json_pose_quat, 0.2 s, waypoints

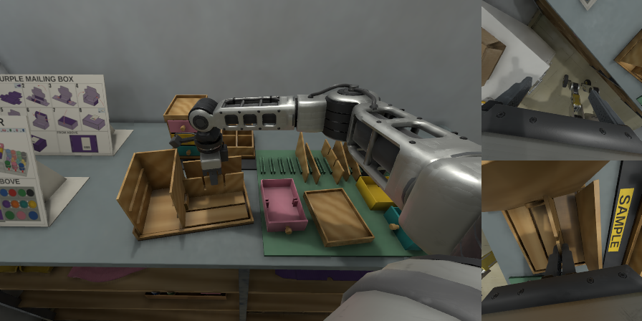R 499 -170 921, 0 0 -100, 94 -35 0, 4. L 401 339 1158, 0 0 -100, 0 -100 0, 110. Base. Head -30 41. Camera 113 -42 1343, 65 -37 -66, -49 -87 0
{"right": {"position": [0.499, -0.170, 0.921], "rotation": [0.002, 0.820, 0.572, -0.002], "gripper": 0.004}, "left": {"position": [0.401, 0.339, 1.158], "rotation": [0.000, -1.000, -0.001, 0.000], "gripper": 0.110}, "base": [0.000, 0.000, 0.000], "head": [-0.517, 0.718]}

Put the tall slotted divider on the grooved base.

{"right": {"position": [0.499, -0.170, 0.916], "gripper": 0.000}}
